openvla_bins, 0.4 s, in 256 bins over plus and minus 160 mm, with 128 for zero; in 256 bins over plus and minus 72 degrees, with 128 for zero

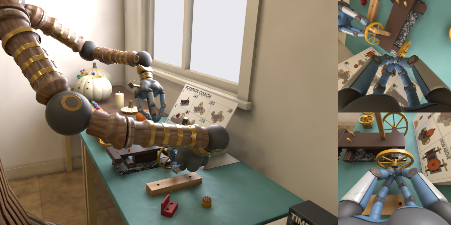R 30 183 1075, -38 38 84, 81 57 11, 6, tips 0 -13 179, 13 0 179, 0 13 179, -13 0 179. L -67 26 1254, 19 96 -21, -98 17 -14, 6, tips 0 13 179, 14 0 179, 0 -13 179, -14 0 179. Base. Camera 546, 3 -96 -29

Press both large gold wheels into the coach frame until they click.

128 128 128 128 128 128 7 128 128 128 128 128 128 128 128 128 128 128 128 111 150 155 100 79 136 7 128 128 128 128 128 128 128 128 128 128 128 128 128 128 128
